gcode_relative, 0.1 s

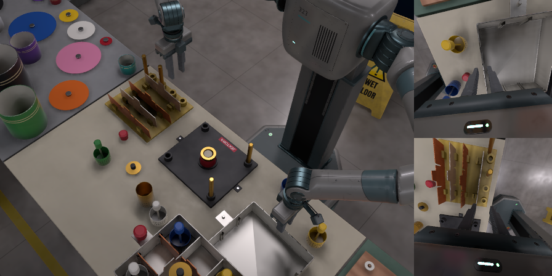R 407 -361 986, 0 1 -100, -100 -1 0, 40. L 554 286 909, 0 0 -100, 100 -4 0, 27. Base. Camera 1089 481 2111, -40 -40 -82, -71 70 1

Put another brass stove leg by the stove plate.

T1 G91 G1 X-1.1 Y-20.0 Z-3.4
